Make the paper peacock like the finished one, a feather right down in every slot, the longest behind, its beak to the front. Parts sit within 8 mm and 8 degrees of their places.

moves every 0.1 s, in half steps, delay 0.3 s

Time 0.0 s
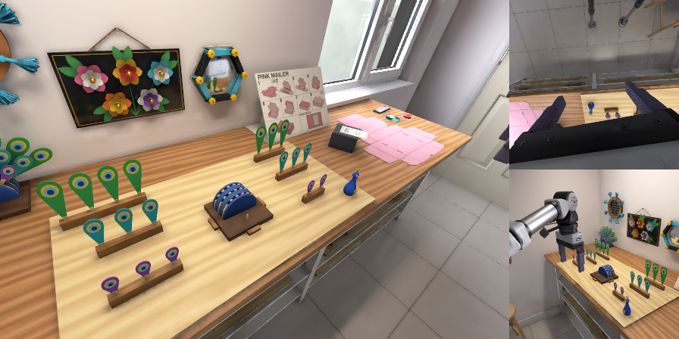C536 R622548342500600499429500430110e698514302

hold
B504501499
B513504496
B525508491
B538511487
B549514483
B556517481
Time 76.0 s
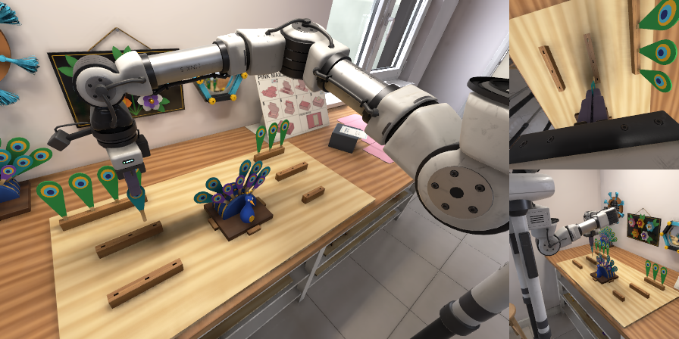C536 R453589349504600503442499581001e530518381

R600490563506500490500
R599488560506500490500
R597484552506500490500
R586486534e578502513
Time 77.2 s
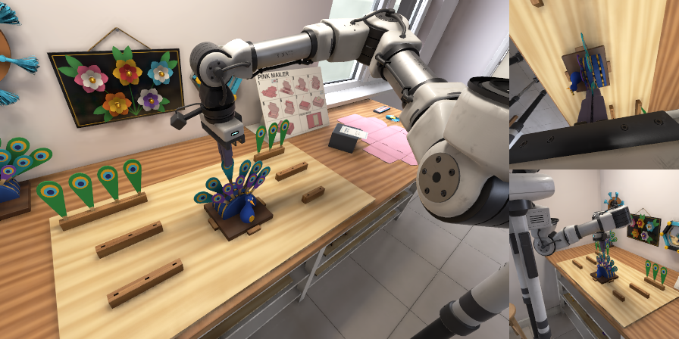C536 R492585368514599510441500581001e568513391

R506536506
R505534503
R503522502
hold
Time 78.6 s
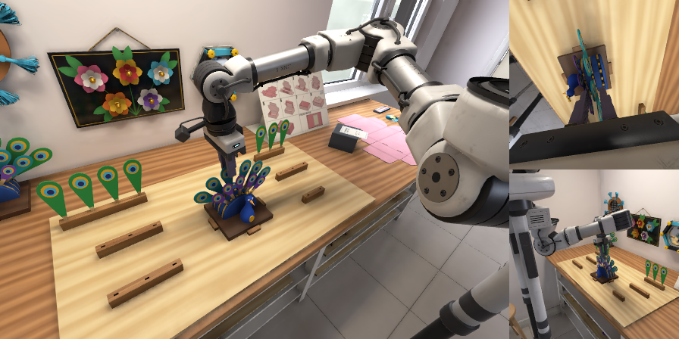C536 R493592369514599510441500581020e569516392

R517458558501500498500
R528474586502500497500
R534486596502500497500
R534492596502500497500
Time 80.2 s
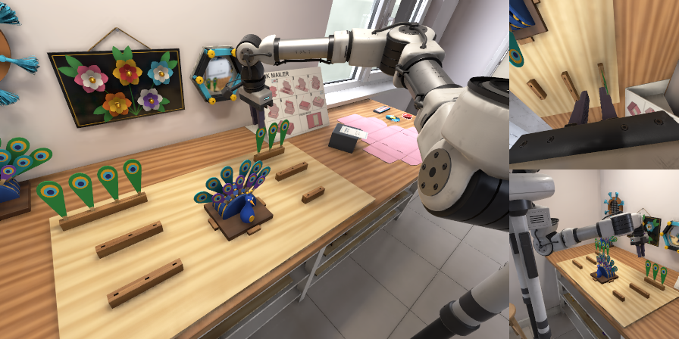C536 R515590435521597514442500581020e585519392

hold
R498504499
hold
R500500500
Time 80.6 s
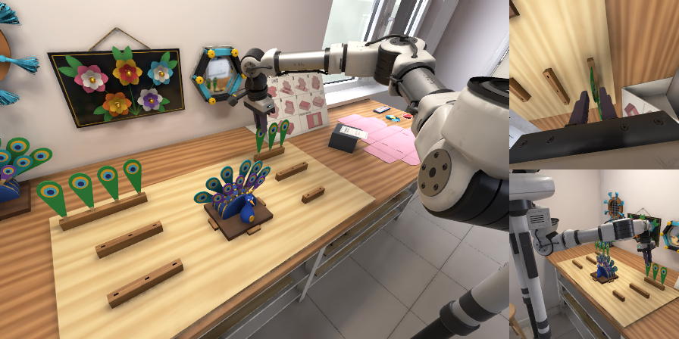C536 R517597439521597515442500581020e585523393

R500500500500500500480
hold
hold
hold
hold
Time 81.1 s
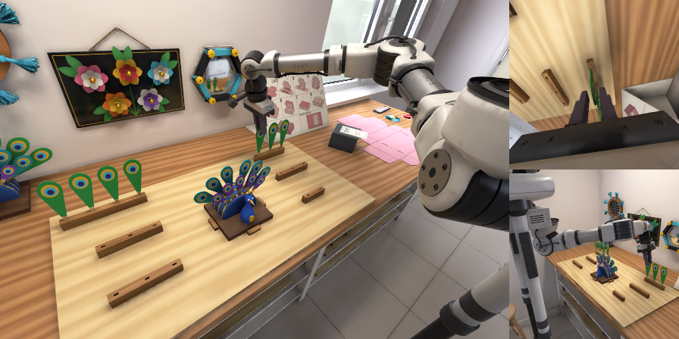C536 R517597439521597515441500581020e585523393

hold
R500482500
R500450500
R505436491496500507500
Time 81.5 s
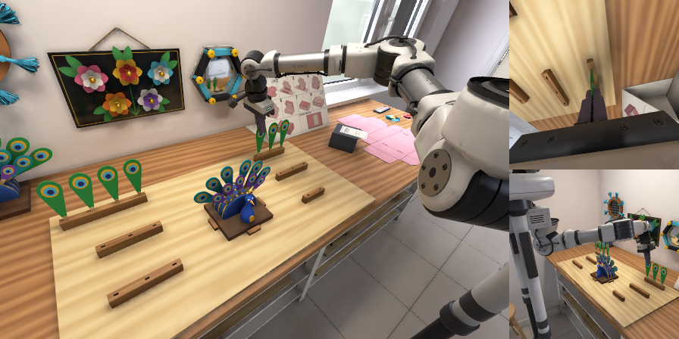C536 R517597438521597515441500581001e585523393

R512448475487500518500
R519468463479500527500
R519484456477500531500
R518496450477500531500
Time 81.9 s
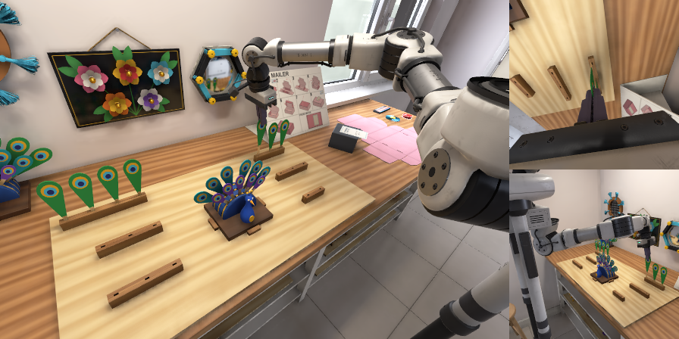C536 R518586435513599510442500581001e590519391

R515506446477500531500
R516512445476500533500
R516516445476500533500
R516522445476500530500
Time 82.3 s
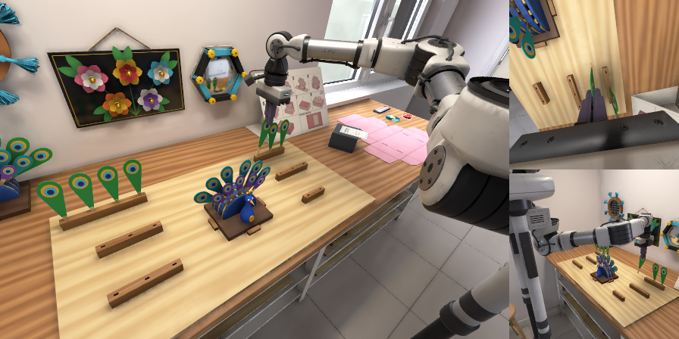C536 R522586424490599493442499581001e606524387

R513526445477498531500
R512530447476500533500
R512532452476500533500
R512536456477500531500
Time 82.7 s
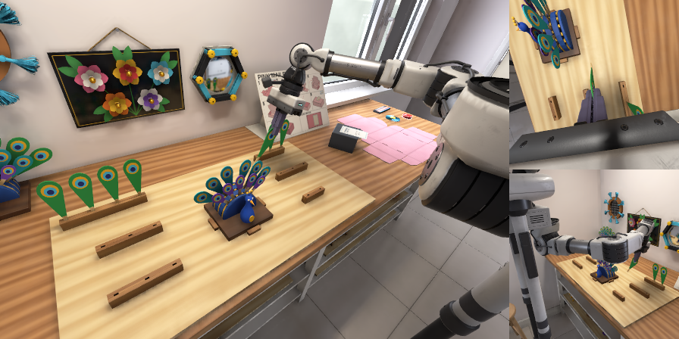C536 R525590413467592477441499581001e620537382

R510536459478498529500
R508532467480500526500
R507526476484500519500
R504518486490500513500
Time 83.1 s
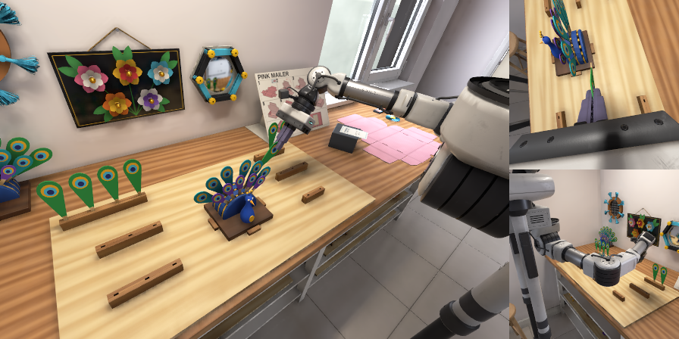C536 R527596404450579465441499581001e630554374

R501508494
hold
hold
R495502497
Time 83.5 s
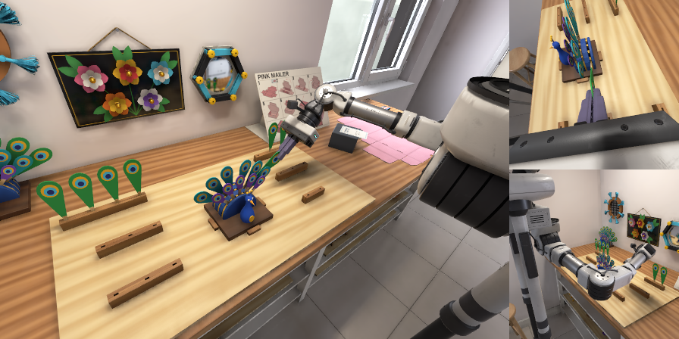C536 R528600401443571459442500581001e632562369

R490504494
R484510488
R479514485
R478516482
R480514486
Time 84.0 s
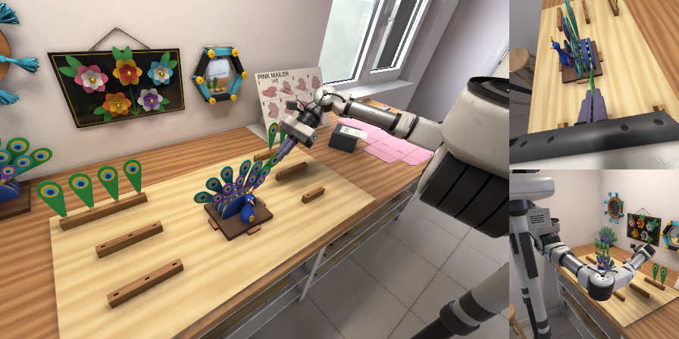C536 R526601400443571459442500581001e631562370

R489508491
hold
hold
hold
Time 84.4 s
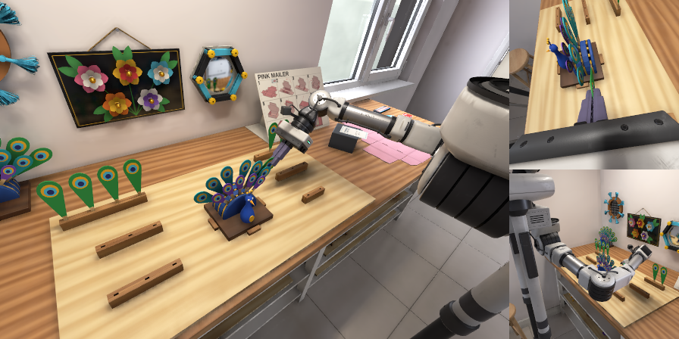C536 R522604397443571459442500581001e630564370

hold
hold
R498502499500500500519
hold
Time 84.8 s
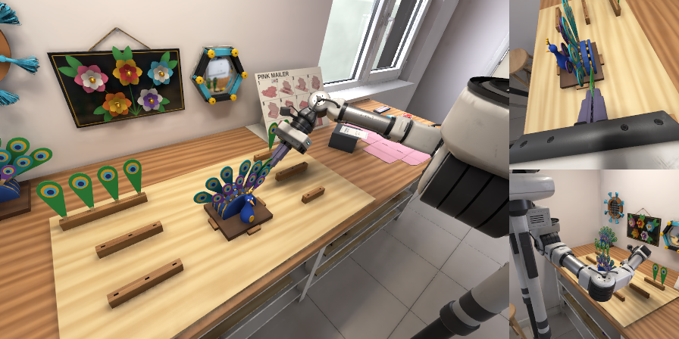C536 R522604397443571459442500581001e630564370

hold
hold
hold
hold
R509492508
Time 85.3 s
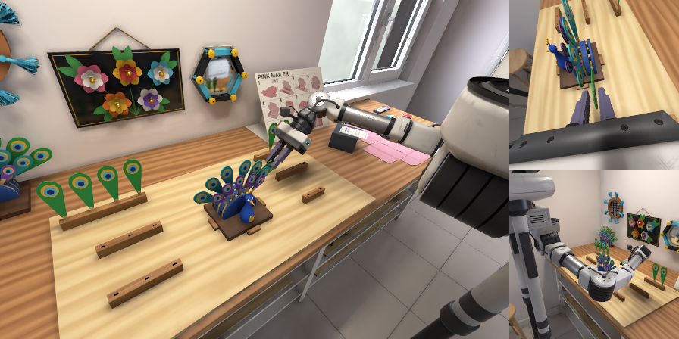C536 R522604397443571459442500581020e630564370

R526478522502500497500
R534468541506500490500
R527466553514500480500
R514468559518498473500
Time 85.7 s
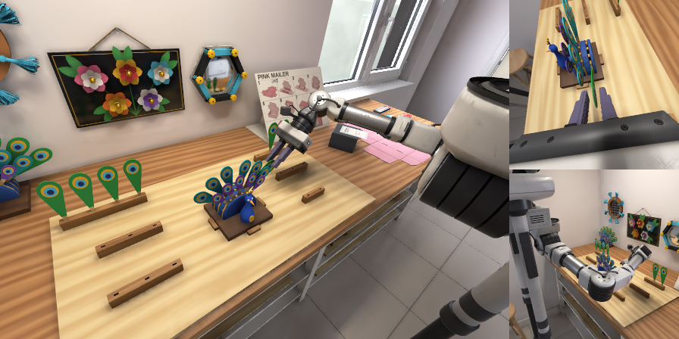C536 R524602399443572459442500581020e631563370

R507466564521500473500
R505466568521500473500
R503468574522500471500
R500470579522500471500
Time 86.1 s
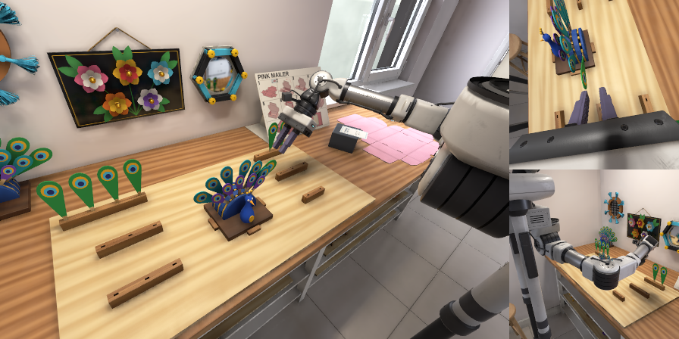C536 R528595411456584468441500581020e627549377

R498474582522500471500
R497482584522500471500
R496492581521500473500
R497506577521500473500
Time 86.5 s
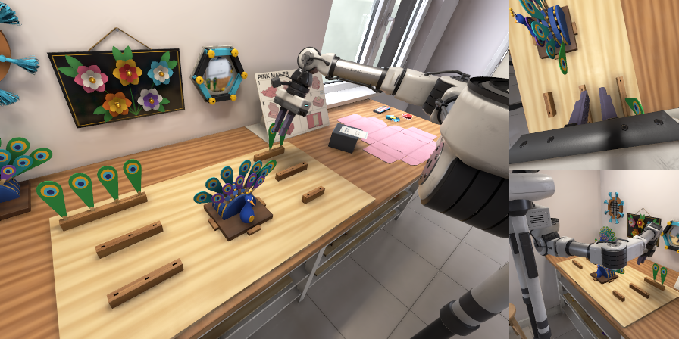C536 R529589427475595482441500581020e615535384

R497522568521502473500
R497536549517502480500
R499550525509500489500
R503546506
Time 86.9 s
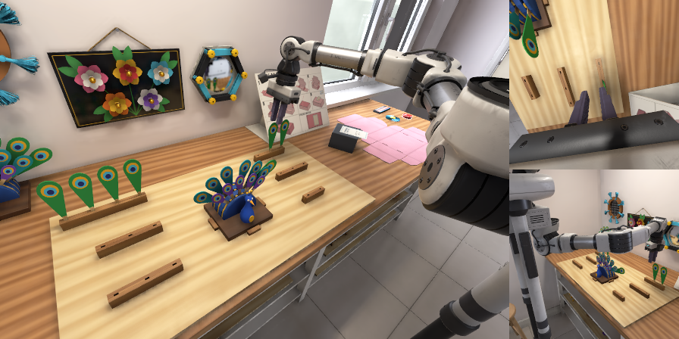C536 R528590445497600498442500581020e601528390

R500524500
hold
hold
hold
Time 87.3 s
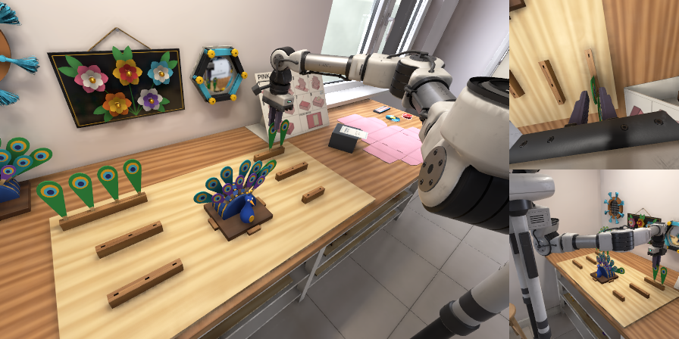C536 R528597447500600500441500581020e598531391

R501500498500500500480
hold
R500500500
hold
hold
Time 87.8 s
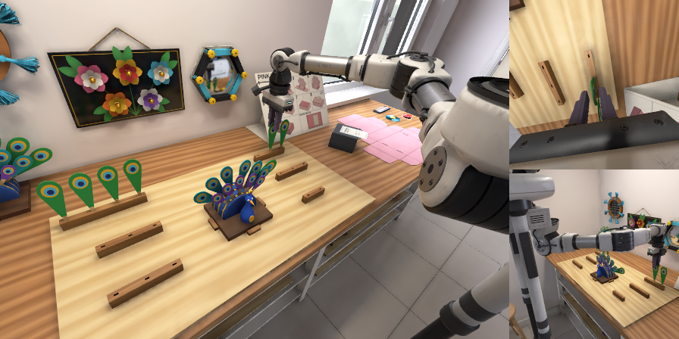C536 R528597446500600500441500581016e598531391

hold
R500484500
R500452500
R497432482496500507500
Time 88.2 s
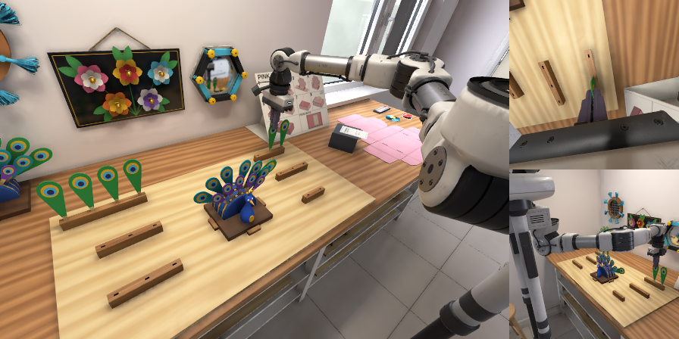C536 R528597447500600500441500581001e598531391

R493438449488500516500
R491456425481500524500
R488472414479500527500
R485488408478500529500
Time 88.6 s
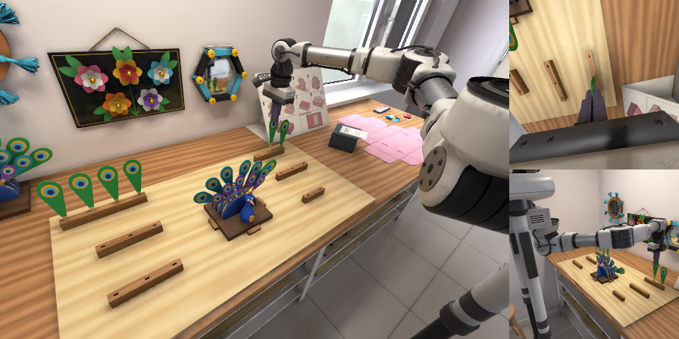C536 R527586442495600497441500581001e602526389

R483498407477500531500
R484506405477500531500
R482512404478500529500
R481516406478500529500
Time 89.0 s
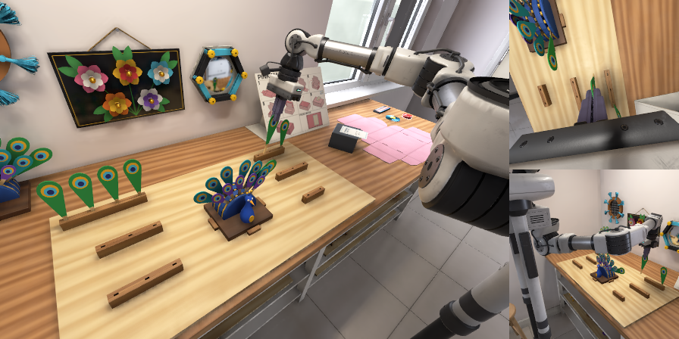C536 R524582423475595482441499581001e614532385

R484518409477500528500
R487516423481498524500
R490514438486498520500
R493508461490500513500
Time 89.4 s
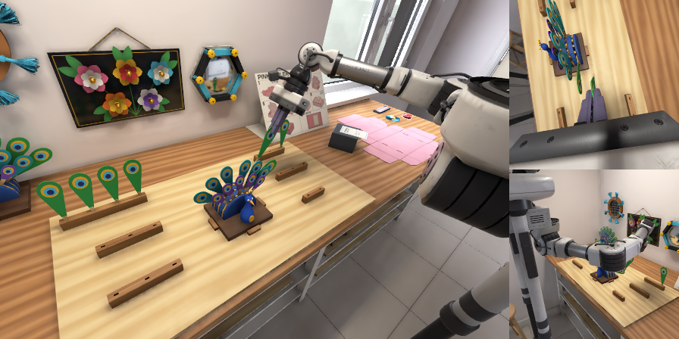C536 R520585404456584469442500581001e625544379

R497504482
hold
hold
hold
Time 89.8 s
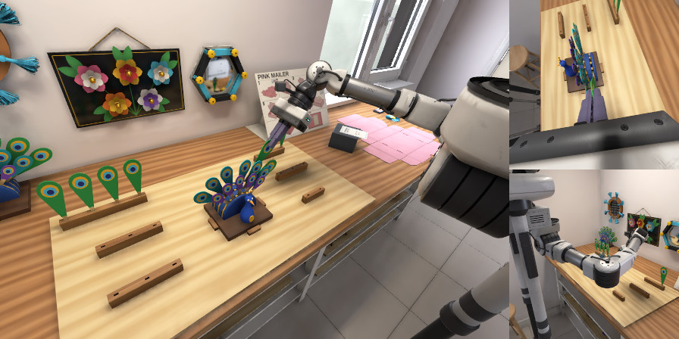C536 R519587395448577463441500581001e629552375

R496504500
R490510497
R485518494
R483522490
R484524488
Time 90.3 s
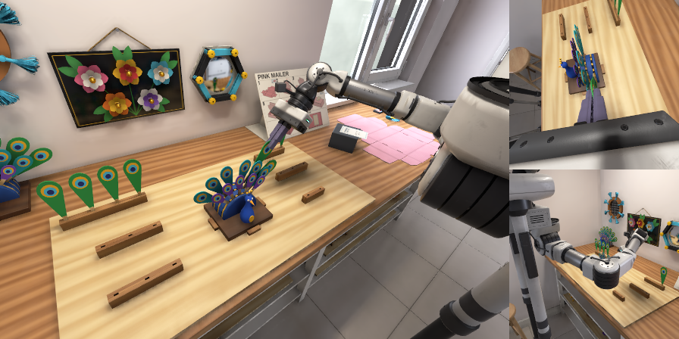C536 R518587394448577463441500581001e628552375

R485522489
R492512493
hold
hold
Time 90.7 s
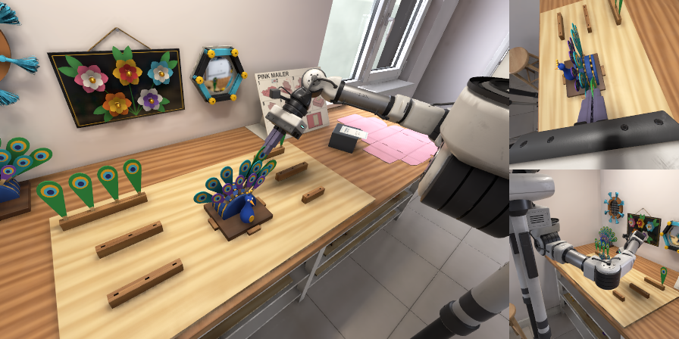C536 R515592392448577463441500581001e626555376

hold
R497504498500500500519
hold
hold
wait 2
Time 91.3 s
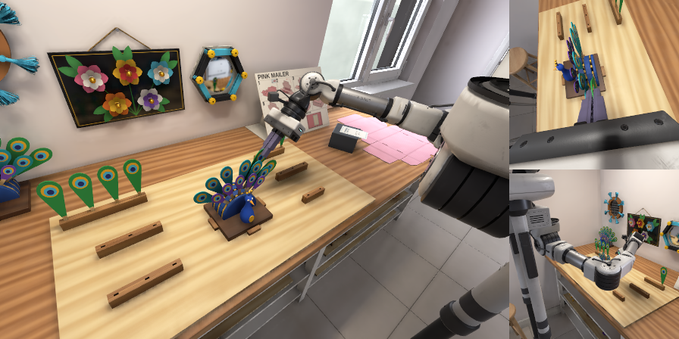C536 R515592392448577463442500581001e626555376

hold
R510488511501500498500
R526470527502500497500
R540462554509500489500
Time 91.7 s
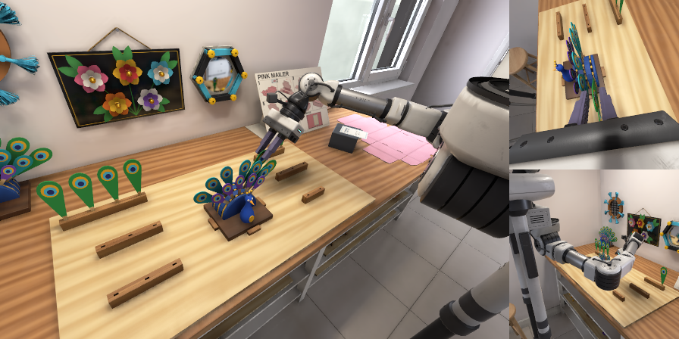C536 R514593391448577463441500581020e626555376

R547472583515500479500
R546484603520500470500
R544488611523500469500
R540488614523500469500
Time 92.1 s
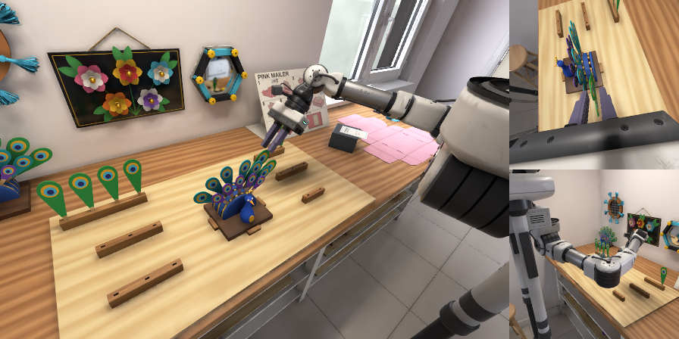C536 R520587400452581466441500581020e626547378

R539492616522500471500
R536500616522500471500
R536508616522500471500
R536520613522500471500
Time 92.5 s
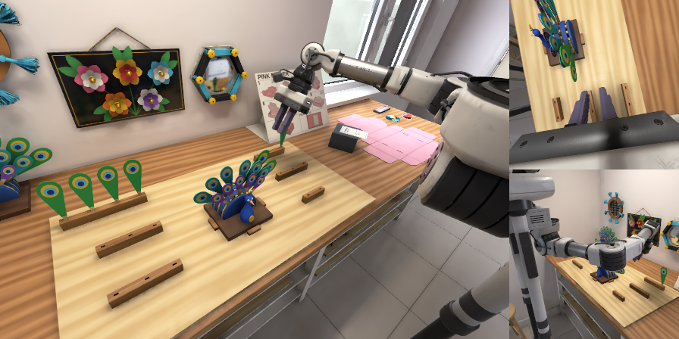C536 R529585423472594479441500581020e617534383

R534536604522500471500
R526548578518500478500
R514556543510500487500
R506548517506500494500
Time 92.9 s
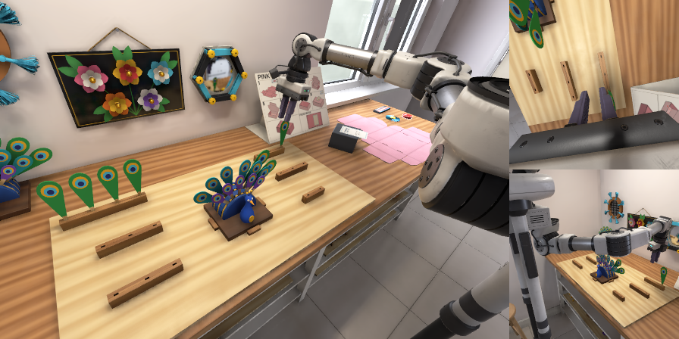C536 R538588449494600495441500581020e605529389

R501526505
R500508500
hold
hold
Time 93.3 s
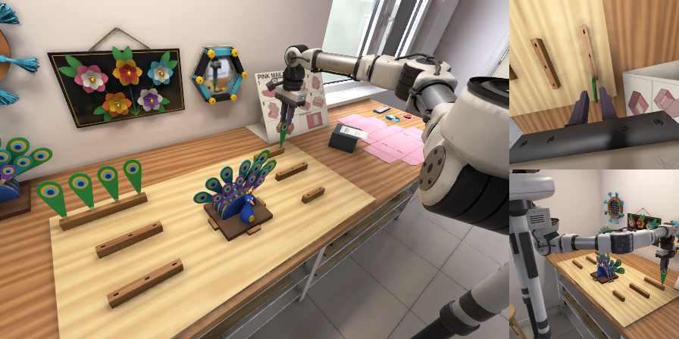C536 R540597455500600500441500581020e601532390

hold
R500500500500500500480
hold
hold
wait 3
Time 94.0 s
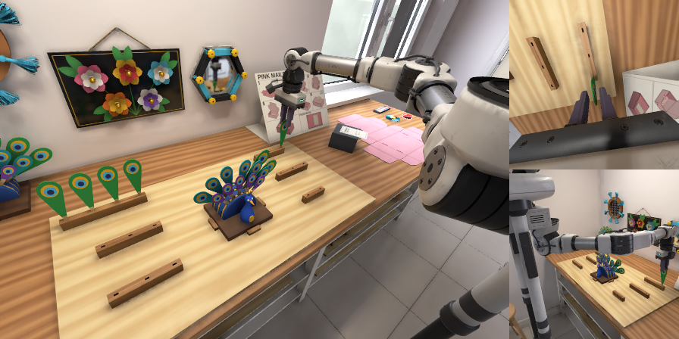C536 R540597455500600500441500581020e602532390

R500494500
R500468500
R497440494499500502500
R484436460497500505500
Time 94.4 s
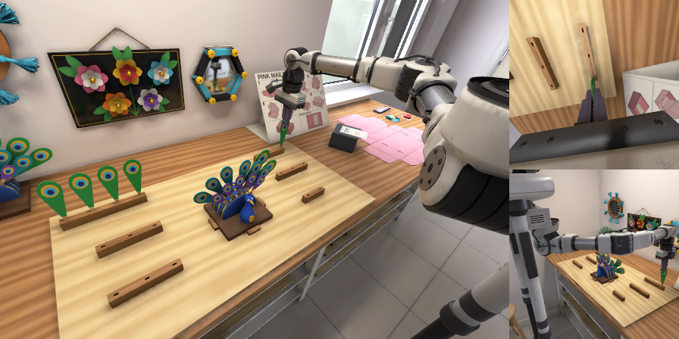C536 R540597455500600500441500581001e602532390

R466448424493500508500
R457466403492500509500
R453478398492500509500
R452486396491500511500
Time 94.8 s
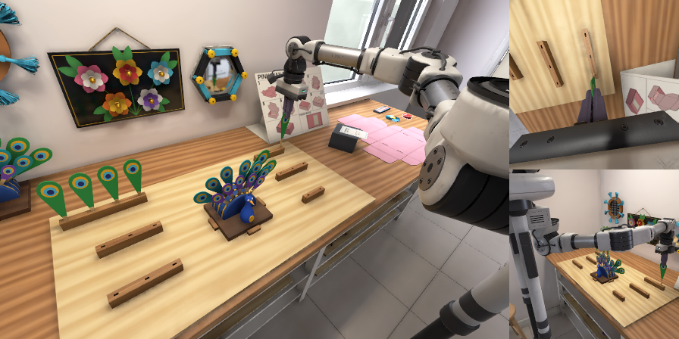C536 R537587450498600499441500581001e605526388

R450488395490500513500
R449490396489500515500
R448492395486500515500
R448492395486500515500
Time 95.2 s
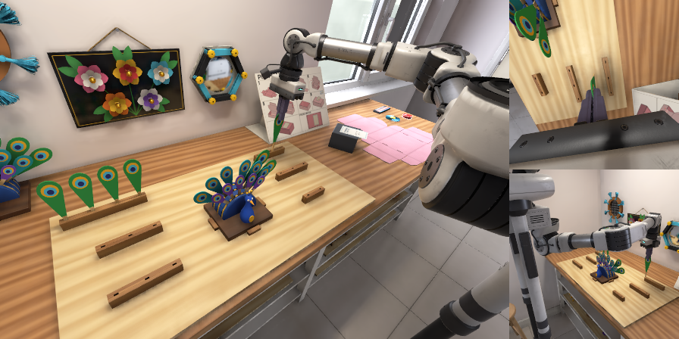C536 R528582429491599494441500581001e611525385

R447490397488500516500
R449490401489500515500
R452492407490500513500
R462496422492500509500
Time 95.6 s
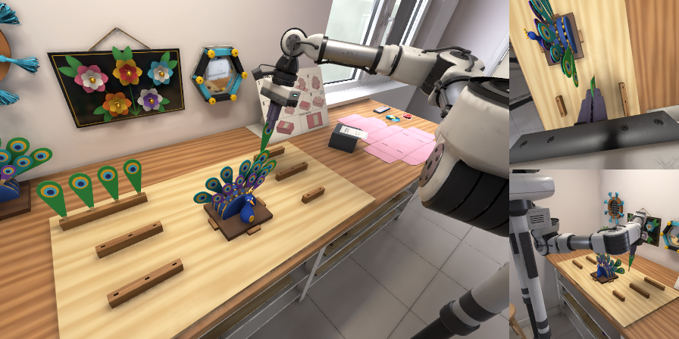C536 R517580407480597486441500581001e613528385

R476500442
R488502470
hold
R500500500
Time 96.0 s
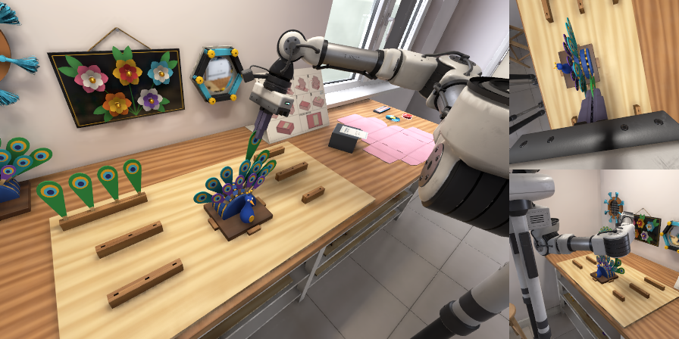C536 R508578388473594481442500581001e612529385

hold
hold
hold
R495516497
R488532493
